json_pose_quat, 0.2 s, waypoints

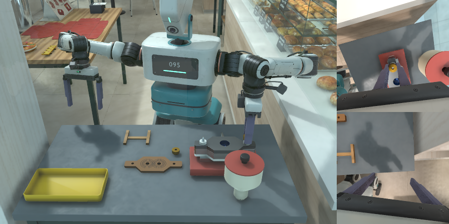R 343 -340 94, 14 1 -99, 8 -100 0, 128. L 438 346 124, 0 0 -100, 99 17 0, 27. Base. Camera 1384 386 788, -81 -27 -52, -31 95 -3
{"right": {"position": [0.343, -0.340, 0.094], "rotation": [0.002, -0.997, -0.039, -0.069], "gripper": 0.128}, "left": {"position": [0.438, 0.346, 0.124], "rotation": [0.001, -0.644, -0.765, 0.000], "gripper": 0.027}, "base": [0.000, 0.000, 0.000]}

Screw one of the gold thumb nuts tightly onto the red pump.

{"left": {"position": [0.437, 0.345, 0.124], "rotation": [0.001, -0.810, -0.587, 0.000], "gripper": 0.016}}
